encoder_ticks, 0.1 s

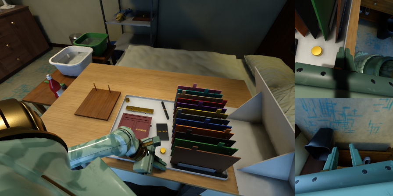R joints -21 19 -15 47 129 28 -72, 23 -442 456, 10 -41 -91, 79 59 -18, 30. L joints -14 32 -20 131 62 -69 167, 306 115 805, 33 -62 -72, -88 -47 0, 3. Torso joints 323. Base. Head 39 46. Camera 134 51 1360, 54 44 -72, 63 -78 0
1806,2260,1875,2581,3512,2366,1232,30,1891,2414,1826,3543,2748,1257,3948,3,323,0,0,2048,2492,2571

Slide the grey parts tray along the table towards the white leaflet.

1808,2260,1875,2579,3512,2365,1232,30,1894,2416,1824,3535,2755,1267,3933,22,323,0,0,2048,2491,2571
